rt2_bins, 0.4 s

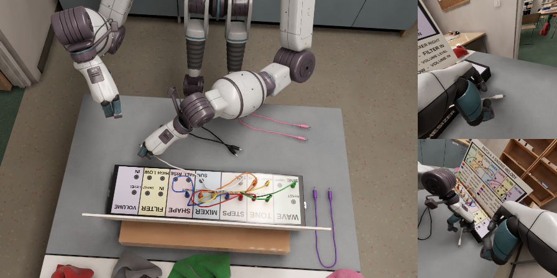R 535 -294 274, 0 -1 -100, 90 43 -1, 12, tips 24 35 133, 26 81 135, 9 54 93. L 561 -197 62, -20 -28 -94, -79 61 -1, 11, tips 24 -36 133, 26 -81 135, 8 -54 93. Base. Camera 1063 -10 1194, -43 0 -90, -5 100 3

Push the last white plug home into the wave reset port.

0 128 128 128 128 128 128 229 128 128 128 128 128 128 128 128 128 140 129 128 126 129 140 230 128 128 128 128 128 128 128 128 128 128 128 128
